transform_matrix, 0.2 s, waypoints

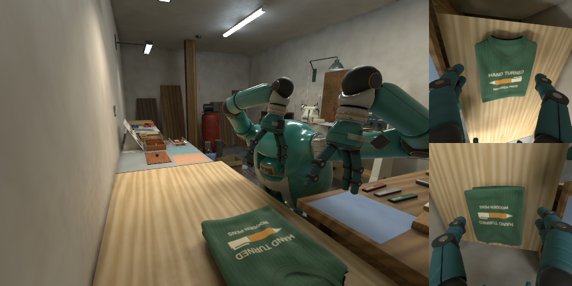R 422 185 275, 21 -6 -98, -94 27 -22, 125, tips 0 -71 146, 12 71 147, -12 71 147. L 485 429 276, 22 -6 -97, 94 -26 22, 124, tips 0 71 146, 12 -71 148, -12 -70 147. Base. Camera 970 621 474, -59 -78 -21, -80 60 0
right matrix: -0.272 -0.939 0.212 0.422 -0.962 0.265 -0.058 0.185 -0.001 -0.220 -0.976 0.275; gripper: 0.125; thumb: 0.000 -0.071 0.146; index: 0.012 0.071 0.147; middle: -0.012 0.071 0.147
left matrix: 0.268 0.939 0.216 0.485 0.963 -0.262 -0.059 0.429 0.001 0.224 -0.975 0.276; gripper: 0.124; thumb: 0.000 0.071 0.146; index: 0.012 -0.071 0.148; middle: -0.012 -0.070 0.147
base: 0.000 0.000 0.000

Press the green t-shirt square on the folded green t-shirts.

right matrix: -0.272 -0.938 0.216 0.421 -0.962 0.265 -0.060 0.186 -0.001 -0.224 -0.975 0.280; gripper: 0.126; thumb: 0.000 -0.076 0.145; index: 0.012 0.074 0.147; middle: -0.012 0.073 0.147
left matrix: 0.268 0.937 0.224 0.485 0.963 -0.261 -0.062 0.429 0.000 0.232 -0.973 0.281; gripper: 0.126; thumb: 0.000 0.077 0.145; index: 0.012 -0.074 0.147; middle: -0.012 -0.073 0.147
